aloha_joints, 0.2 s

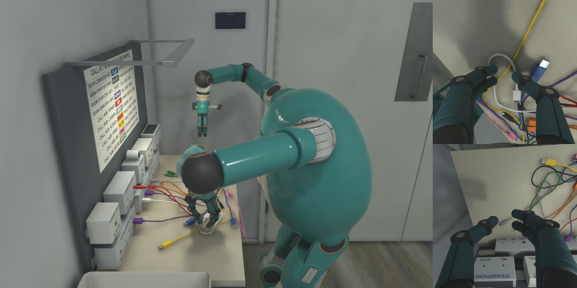R joints 71 94 -44 128 101 -91 -36, 362 -313 183, 3 0 -100, 0 100 0, 23, tips 0 -20 146, 12 19 146, -12 19 147. L joints 92 56 -87 124 86 -78 -123, 337 135 29, -11 6 -99, 86 -50 -12, 24, tips 0 21 146, 12 -20 147, -12 -20 147. Torso joints 461. Base. Camera 284 1058 682, 1 -93 -38, -100 -1 -1
[1.600, 0.978, -1.525, 2.157, 1.508, -1.362, -2.152, 0.19, 0.000, 0.021, 0.146, 0.012, -0.020, 0.147, -0.012, -0.020, 0.147, 1.239, 1.643, -0.774, 2.240, 1.771, -1.585, -0.621, 0.18, 0.000, -0.020, 0.146, 0.012, 0.019, 0.146, -0.012, 0.019, 0.147, 0.461, 0.000, 0.000, 0.000]

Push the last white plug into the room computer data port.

[1.611, 0.986, -1.493, 2.196, 1.490, -1.344, -1.978, 0.18, 0.000, 0.020, 0.146, 0.012, -0.020, 0.147, -0.012, -0.020, 0.147, 1.238, 1.643, -0.774, 2.239, 1.770, -1.584, -0.623, 0.18, 0.000, -0.021, 0.146, 0.012, 0.019, 0.146, -0.012, 0.019, 0.147, 0.461, 0.000, 0.000, 0.000]
